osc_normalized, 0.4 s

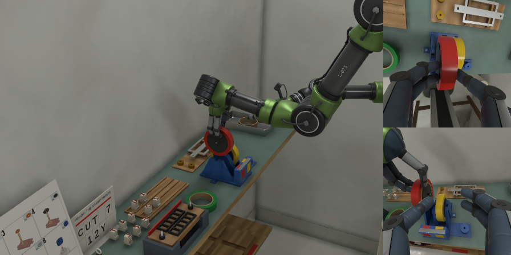R 512 22 235, 90 20 -38, 19 -98 -6, 44, tips 0 -31 145, 12 30 147, -12 30 147. L 595 129 198, 7 -21 -98, 2 -98 21, 22, tips 0 19 144, 12 -20 147, -12 -20 146. Base. Camera -216 1638 1074, 47 -76 -45, -86 -52 -2

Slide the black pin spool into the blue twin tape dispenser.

[-0.006, -0.065, 0.017, 0.000, 0.000, 0.000, 0.31, 0.000, 0.000, 0.000, 0.000, 0.000, 0.000, 0.000, 0.000, 0.000, 0.000, 0.000, 0.000, 0.000, 0.000, 0.000, 0.90, 0.000, 0.000, 0.000, 0.000, 0.000, 0.000, 0.000, 0.000, 0.000, 0.000, 0.000, 0.000]
